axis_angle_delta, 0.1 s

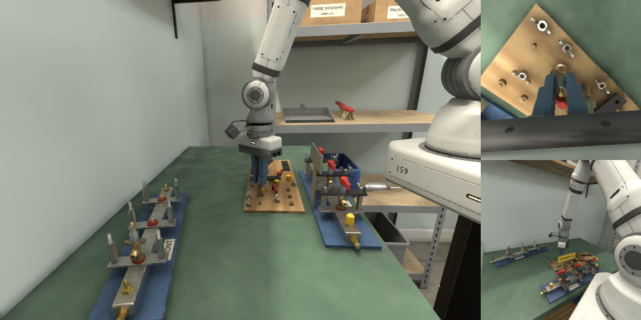R 441 -224 58, -1 1 -100, 48 -87 -1, 12. Base. Camera 643 373 320, -23 -92 -31, -97 25 -3

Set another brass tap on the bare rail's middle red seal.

position: 0.7 0.2 2.1; rotation: -0.10 -0.10 -0.99 2.0; gripper: 0.0
base: 0.0 0.0 0.0
